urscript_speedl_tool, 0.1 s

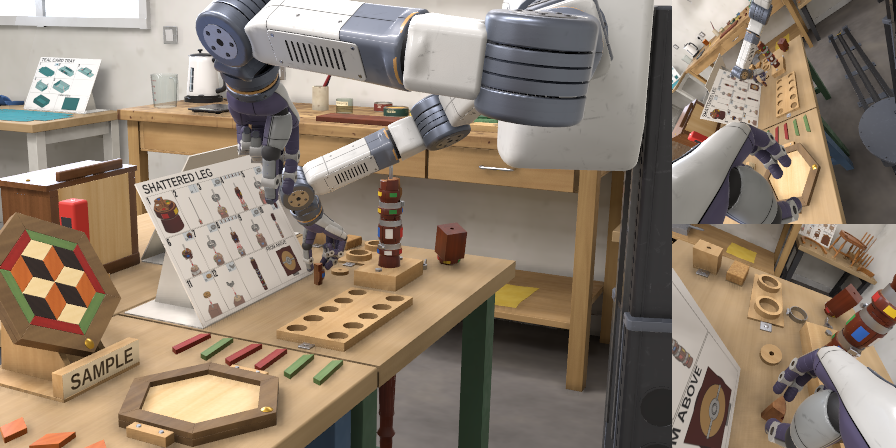R -36 556 1970, -13 98 14, 76 0 65, 27, tips 15 26 124, 24 68 125, 6 67 125, -10 40 66, -21 39 60. L -68 217 1096, 0 100 0, -17 0 -99, 31, tips 13 -24 124, 21 -74 125, 4 -67 125, -10 -42 57, -22 -41 51. Base. Camera 587, 0 23 97, 100 0 0

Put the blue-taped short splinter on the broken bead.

speedl(in_tool([0.000, 0.000, 0.000, 0.00, 0.00, 0.00]), a=5) # right
rq_move(202) # right
set_thumb([-0.001, 0.053, -0.001]) # right
set_index([0.000, -0.051, 0.000]) # right
set_middle([0.000, -0.050, 0.000]) # right
set_ring([0.000, 0.000, 0.000]) # right
set_little([0.000, 0.000, 0.000]) # right
speedl(in_tool([0.000, 0.000, 0.000, 0.00, 0.00, 0.00]), a=5) # left
rq_move(172) # left
set_thumb([0.000, 0.000, 0.000]) # left
set_index([0.000, 0.000, 0.000]) # left
set_middle([0.000, 0.000, 0.000]) # left
set_ring([0.000, 0.000, 0.000]) # left
set_little([0.000, 0.000, 0.000]) # left
set_base([0.000, 0.000, 0.00])
